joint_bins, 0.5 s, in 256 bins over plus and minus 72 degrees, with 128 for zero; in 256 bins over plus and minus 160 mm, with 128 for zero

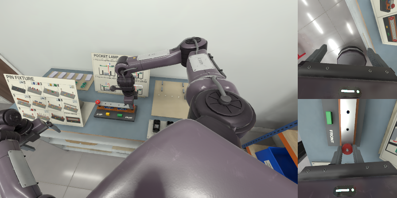R joints 82 60 -98 100 -76 -7 90, 454 -304 90, 0 0 -100, 64 -77 0, 27. L joints 39 -8 2 63 -31 -104 34, 621 128 106, 0 0 -100, 0 -100 0, 110. Torso joints 775. Base. Head -49 52. Camera 105 -60 679, 40 -47 -79, -76 -65 0

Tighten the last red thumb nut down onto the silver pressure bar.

123 129 134 128 126 126 176 49 128 128 128 128 128 128 128 255 129 128 128 128 128 128
